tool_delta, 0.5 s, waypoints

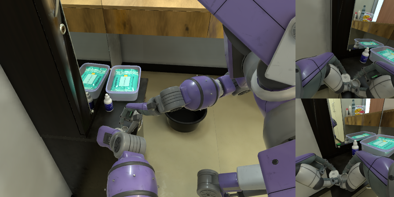R -98 644 535, -48 79 -38, -63 0 78, 10, tips 15 29 124, 16 62 125, 6 45 63, -10 43 55. L -123 639 510, 17 77 62, 97 0 -26, 14, tips 16 -27 124, 16 -67 125, 7 -44 63, -10 -43 56. Camera 661, -1 68 73, 100 2 0

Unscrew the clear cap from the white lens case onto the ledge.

R500500500500500500490t503513496i501490497m500500500r500500500 L508500484494500508486t500492498i501508498m500499499r500499500
